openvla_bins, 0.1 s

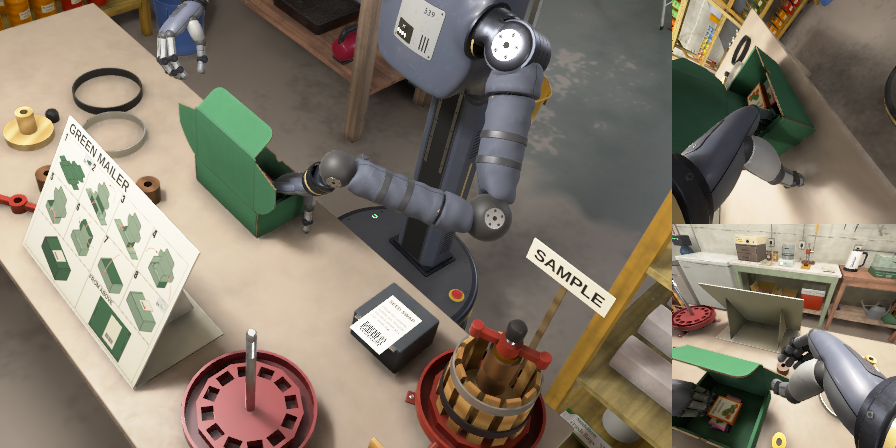R -296 -315 1464, 23 93 29, -76 36 -54, 29, tips 14 25 124, 21 68 125, 4 69 125, -12 70 122, -27 71 109. L -98 -21 1552, -21 76 61, 68 56 -47, 83, tips 15 3 125, 21 -96 125, 4 -96 125, -12 -96 122, -28 -97 106. Base. Camera 1140, 10 -68 -73

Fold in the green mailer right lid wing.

116 135 137 123 135 116 76 128 128 128 128 128 128 128 128 128 128 128 128 128 128 128 128 128 128 128 128 128 215 128 128 128 128 128 128 128 128 128 128 128 128 128 128 128 128 128 128
